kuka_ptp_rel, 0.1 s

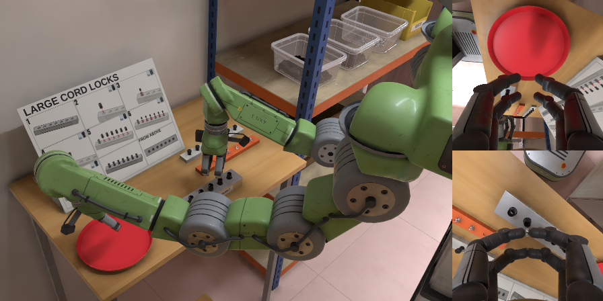R joints -23 9 50 54 119 149 26, 527 -5 73, 0 0 -100, -45 89 0, 5, tips 18 -10 130, 18 10 130, -18 6 130, -18 -7 130. L joints 23 34 26 47 144 152 -73, 607 303 104, 3 -45 -89, 100 7 0, 21, tips 18 19 146, 18 -19 146, -18 -18 146, -18 19 147. Torso joints 675. Base. Camera -24 780 943, 42 -64 -64, -81 -58 4

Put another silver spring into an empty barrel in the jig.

R: PTP_REL {A1 -0.03, A2 0.10, A3 -1.56, A4 0.79, A5 1.17, A6 -1.47, A7 1.20}
R: GRIP(0.0)
L: GRIP(21.5)
